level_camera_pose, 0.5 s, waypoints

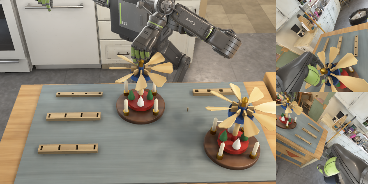R -391 697 1366, 0 100 0, -6 0 -100, 4, tips 16 33 124, 16 61 125, 6 43 74, -10 40 66, -21 39 59. L 14 751 1038, 0 100 1, 69 -1 72, 14, tips 15 -26 124, 15 -66 125, 6 -45 63, -10 -42 56, -22 -42 51. Base. Camera 1008, 0 66 75, 100 0 0
R402674592500600500494500400004t500500500i500500500m500500500r500500500l500500500 L503688510500600501569499572014t500500500i500500500m500500500r500500500l500500500 B500500500

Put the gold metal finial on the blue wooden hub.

L504683510500600501569499572020t500505500i500495500m500501510r500501508l500502506
